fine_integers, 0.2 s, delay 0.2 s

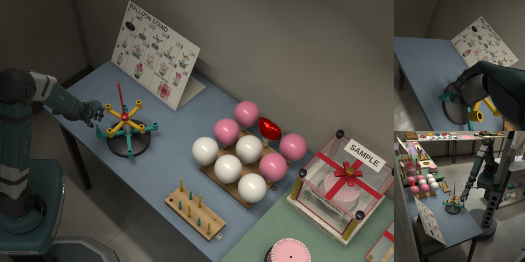R 202 439 152, -3 -2 -100, 37 93 -3, 23, tips 16 28 124, 21 65 125, 4 66 125. Base. Camera 574 -633 1597, 1 58 -82, 100 -1 1
20237,43857,15196,-5858,-30603,372,2251,1553,2795,12401,2143,6533,12486,382,6558,12505,0,0,0

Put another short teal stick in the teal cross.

23257,41065,18707,-7064,-30426,315,2243,1557,2752,12411,2146,6587,12495,380,6550,12508,-5,0,1
